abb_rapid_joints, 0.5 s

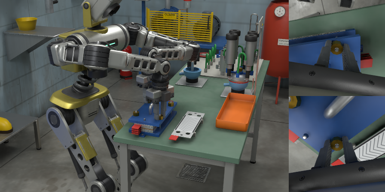R joints 101 19 -110 100 -82 72 -90, 410 -38 57, 0 0 -100, 21 98 0, 24. L joints 73 31 -83 134 79 -99 95, 268 77 58, 0 0 -100, 11 99 0, 24. Torso joints 323. Base. Camera 1244 -1231 708, -57 74 -36, 80 61 0
T_ROB_R: MoveAbsJ [101.3,19.2,-110.1,100.1,-81.8,72.3,-90.0], vmax, fine, tool0;
T_ROB_R: g_MoveTo 23.9;
T_ROB_L: MoveAbsJ [72.9,31.4,-82.5,134.1,78.6,-98.9,94.6], vmax, fine, tool0;
T_ROB_L: g_MoveTo 24.0;
Set_torso [323.0];
Set_base [0.0,0.0,0.0];

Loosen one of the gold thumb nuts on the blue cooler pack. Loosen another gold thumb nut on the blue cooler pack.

T_ROB_R: MoveAbsJ [103.7,18.6,-112.7,100.1,-79.7,70.1,-39.7], vmax, fine, tool0;
T_ROB_R: g_MoveTo 38.9;
T_ROB_L: MoveAbsJ [75.9,31.4,-85.1,134.0,79.7,-96.6,43.8], vmax, fine, tool0;
T_ROB_L: g_MoveTo 39.0;
